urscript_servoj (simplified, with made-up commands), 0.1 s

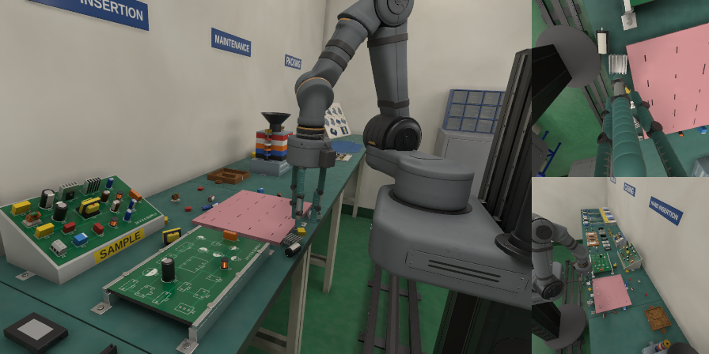R joints 55 -92 7 144 -9 34 -89, 321 -1 53, 0 0 -100, 88 47 0, 41. Torso joints 660. Base. Camera 152 669 353, 36 -89 -28, -92 -39 5
servoj([0.9633, -1.6097, 0.1221, 2.5116, -0.1579, 0.5889, -1.5564])
rq_move(173)
set_torso([0.660])
set_base([0.000, 0.000, 0.0000])

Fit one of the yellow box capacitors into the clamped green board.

servoj([1.1654, -1.7707, 0.1948, 2.4216, -0.1716, 0.6163, -1.6005])
set_torso([0.661])
set_base([0.000, 0.000, -0.0001])
